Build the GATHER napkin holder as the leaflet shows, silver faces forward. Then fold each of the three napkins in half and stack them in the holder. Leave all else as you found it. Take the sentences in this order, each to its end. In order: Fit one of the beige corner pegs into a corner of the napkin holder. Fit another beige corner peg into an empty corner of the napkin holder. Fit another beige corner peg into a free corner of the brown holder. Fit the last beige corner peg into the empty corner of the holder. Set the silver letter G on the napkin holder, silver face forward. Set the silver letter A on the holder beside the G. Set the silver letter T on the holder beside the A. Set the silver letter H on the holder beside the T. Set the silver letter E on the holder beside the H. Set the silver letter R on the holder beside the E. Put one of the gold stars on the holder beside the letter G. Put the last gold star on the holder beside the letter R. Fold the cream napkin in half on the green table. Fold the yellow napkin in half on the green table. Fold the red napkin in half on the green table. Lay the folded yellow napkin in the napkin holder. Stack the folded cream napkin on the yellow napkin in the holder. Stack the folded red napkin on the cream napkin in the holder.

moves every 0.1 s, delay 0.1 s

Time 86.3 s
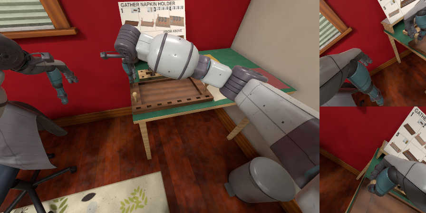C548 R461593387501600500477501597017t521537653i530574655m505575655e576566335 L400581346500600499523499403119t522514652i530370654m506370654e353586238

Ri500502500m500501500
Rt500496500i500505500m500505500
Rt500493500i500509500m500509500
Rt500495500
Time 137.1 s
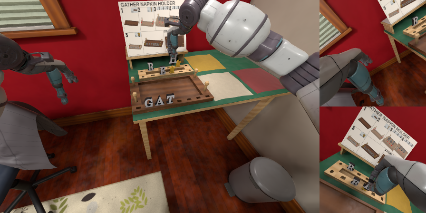C549 R519570412499600508478492597010t522542653i530571655m506573654e617550323 L400581346500600499523499403119t522514652i530370654m506370654e353586238

R504504461e520498487
R504505461
R504507461499501500500
R504509462
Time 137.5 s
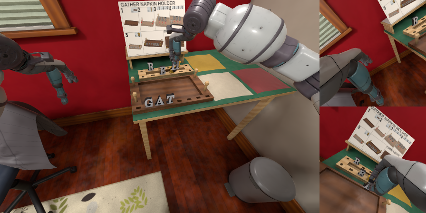C548 R521571396499600508478492597010t522542653i530571655m506573654e626550317 L400581346500600499523499403119t522514652i530370654m506370654e353586238

R504509464
R504508464
R504509465499501499500e513499489
R504508466
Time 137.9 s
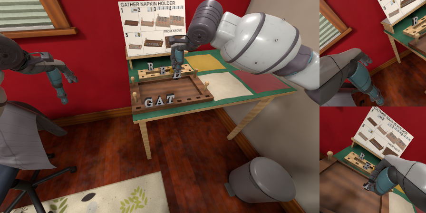C549 R522575381499600508479492597010t522542653i530571655m506573654e632552312 L400581346500600499523499403119t522514652i530370654m506370654e353586238

R503507468
R503508470
R503507472
R502506473
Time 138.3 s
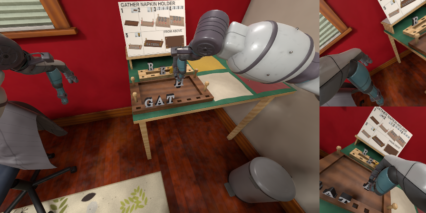C549 R524578368500600508480492598010t522542653i530571655m506573654e637552307 L400581346500600499523499403119t522514652i530370654m506370654e353586238

R502505476499500500500
R503506478e508497493
R502507481
R502509485
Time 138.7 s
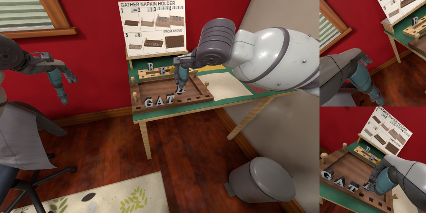C549 R525580359500600508480492598010t522542653i530571655m506573654e641552304 L400581346500600499523499403119t522514652i530370654m506370654e353586238

R501511491
R500512497
R500507500
R500503500
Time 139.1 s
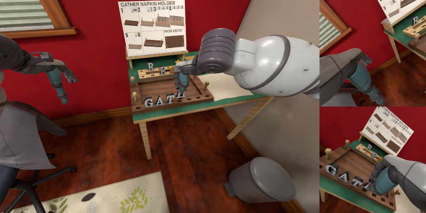C549 R525585354500600507480493598010t522542653i530571655m506573654e642553302 L400581346500600499523499403119t522514652i530370654m506370654e353586238

hold
hold
hold
R500501500
R499502500
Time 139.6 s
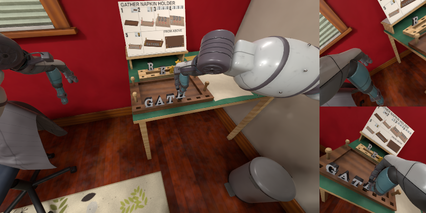C549 R525585354500600507480493598010t522542653i530571655m506573654e642553302 L400581346500600499523499403119t522514652i530370654m506370654e353586238

R499504500
R499505500
R500504500500501500500
R500503500
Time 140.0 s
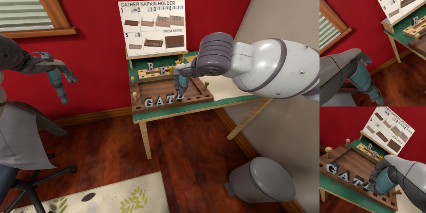C549 R525586354500600507480493598010t522542653i530571655m506573654e642554302 L400581346500600499523499403119t522514652i530370654m506370654e353586238

R500503500
R500504500
R500503500
R500503500
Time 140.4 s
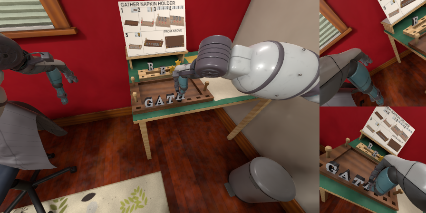C549 R525588354500600507481493598010t522542653i530571655m506573654e642555302 L400581346500600499523499403119t522514652i530370654m506370654e353586238

R500503500
R500504500
R500504500
R500504500
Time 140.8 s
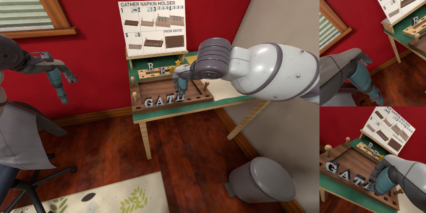C549 R525589354500600507481493598010t522542653i530571655m506573654e642555302 L400581346500600499523499403119t522514652i530370654m506370654e353586238

R500504500
R500504500
R500503500
R500503500
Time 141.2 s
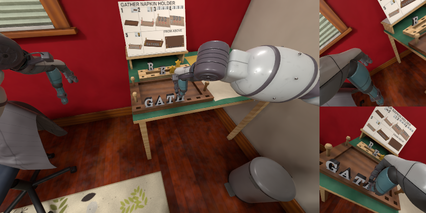C549 R525591354500600507481493598010t522542653i530571655m506572654e642556301 L400581346500600499523499403119t522514652i530370654m506370654e353586238

R500503500
R500503500
R500502500
hold
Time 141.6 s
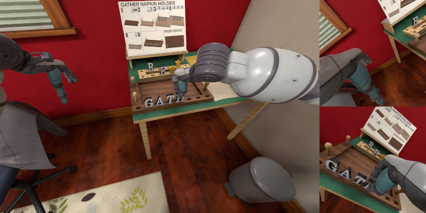C549 R525592355500600507481493598010t522542653i530571655m506572654e642557301 L400581346500600499523499403119t522514652i530370654m506370654e353586238

hold
Rt501504499i500497499m500498499
Rt501500500i500499500m500499500
Rt500499500i500501500m500501500
hold
Rt500499500i500501500m500502500
Rt500499500i500501500m500502500
